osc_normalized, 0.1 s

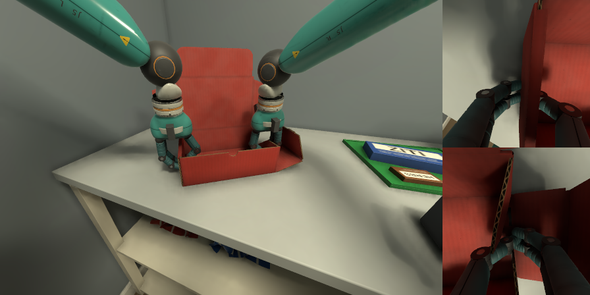R 599 -130 838, 18 -7 -98, 22 -97 11, 0, tips 0 -1 143, 12 1 144, -12 0 143. L 531 117 842, 14 4 -99, 22 -98 -1, 3, tips 0 23 143, 12 3 144, -12 3 143. Base. Head 0 28. Camera 197 0 1067, 88 0 -47, 0 -100 0

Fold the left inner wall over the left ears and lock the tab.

[0.001, -0.001, 0.004, 0.000, 0.000, 0.000, 1.00, 0.000, -0.010, 0.008, 0.000, 0.009, 0.006, 0.000, 0.009, 0.004, 0.000, 0.000, 0.000, 0.000, 0.000, 0.000, 1.00, 0.000, 0.000, 0.000, 0.000, 0.000, 0.000, 0.000, 0.000, 0.000, 0.000, 0.000, 0.000, 0.000, 0.000]
